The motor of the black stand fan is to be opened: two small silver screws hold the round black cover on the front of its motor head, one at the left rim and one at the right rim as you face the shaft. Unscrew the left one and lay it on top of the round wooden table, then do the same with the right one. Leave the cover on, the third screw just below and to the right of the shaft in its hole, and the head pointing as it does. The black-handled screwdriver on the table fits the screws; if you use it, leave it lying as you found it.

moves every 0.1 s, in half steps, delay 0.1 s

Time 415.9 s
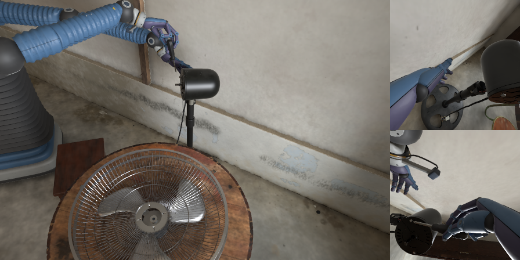C546 R483660522553570453579479557017t514524645i524554642m506559642r491535558e357622439 L490715538515549414420455460005t562380584i526363632m495357638r479368635e343673610

hold
hold
R506502500
R514510498
R519514499
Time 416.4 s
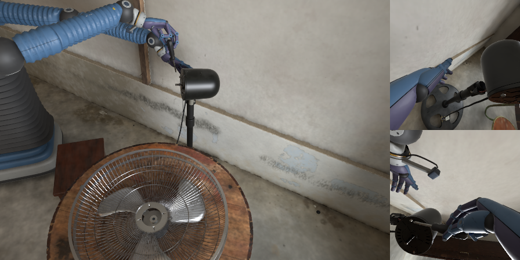C546 R484661521553570453579479557017t514524645i524554642m506559642r491535558e357623439 L490714538515549414420455460005t562380584i526363632m495357638r479368635e343673610

R517512499
R509504501
hold
hold
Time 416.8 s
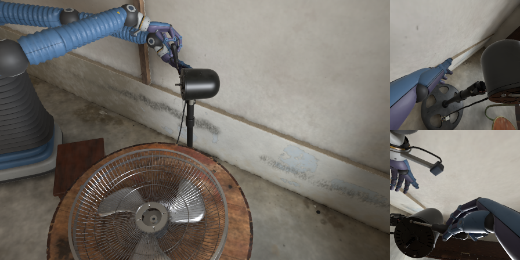C546 R487664521553570453579479557017t514524645i524554642m506559642r491535558e358625440 L490715538515549414420455460005t562380584i526363632m495357638r479368635e343673610

hold
hold
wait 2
R499496503
R502498504
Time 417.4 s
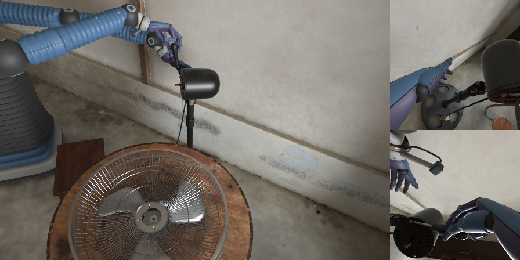C546 R487664521553570453579479557017t514524645i524554642m506559642r491535558e358625440 L490715538515549414420455460005t562380584i526363632m495357638r479368635e343673610

R502500504
R502500504e507504512
R499498503
hold
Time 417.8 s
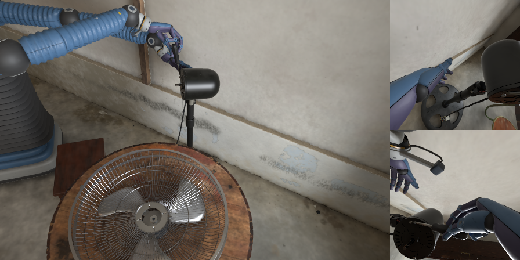C546 R488665521553570453579479557017t514524645i524554642m506559642r491535558e359625441 L490715538515549414420455460005t562380584i526363632m495357638r479368635e343673610

hold
hold
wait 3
R496496502
R498498501
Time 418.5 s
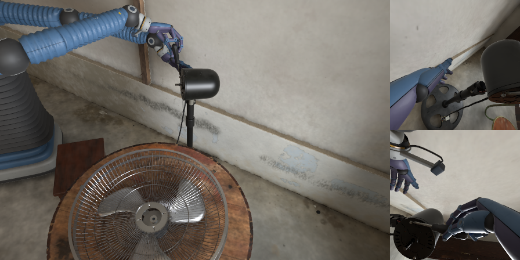C546 R488665521553570453579479557017t514524645i524554642m506559642r491535558e359624441 L490715538515549414420455460005t562380584i526363632m495357638r479368635e343673610

R498498501
hold
R496496502
hold
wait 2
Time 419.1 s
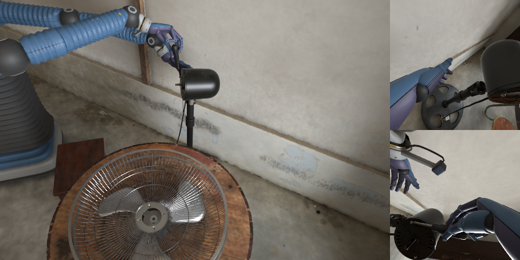C546 R488666521553570453579479557017t514524645i524554642m506559642r491535558e359625441 L490715538515549414420455460005t562380584i526363632m495357638r479368635e343673610

hold
hold
hold
R496496502
R494496500
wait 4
Rt504527498i497488495m500486494
hold
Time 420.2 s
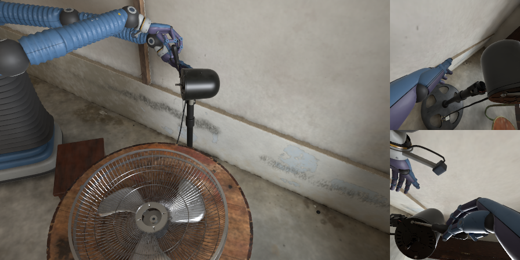C546 R488666521553570453579479557017t514524645i524554642m506559642r491535558e359625440 L490715538515549414420455460005t562380584i526363632m495357638r479368635e343673610

hold
hold
R496494502
R494494502
hold
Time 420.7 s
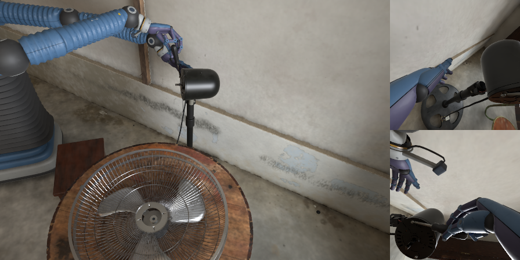C546 R488666521553570453579479557017t515524645i523554642m507559643r491535558e359625440 L490715538515549414420455460005t562380584i526363632m495357638r479368635e343673610

R496496500
hold
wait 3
R499492503
hold
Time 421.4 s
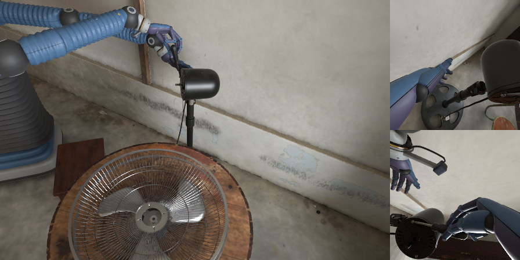C546 R487666521553570453579479557017t515524645i523554642m507559643r491535558e358625440 L490715538515549414420455460005t562380584i526363632m495357638r479368635e343673610

R499486503
R497480499502502499500 L490494502
R488478486512506502500
R479480470526514505500t502527498
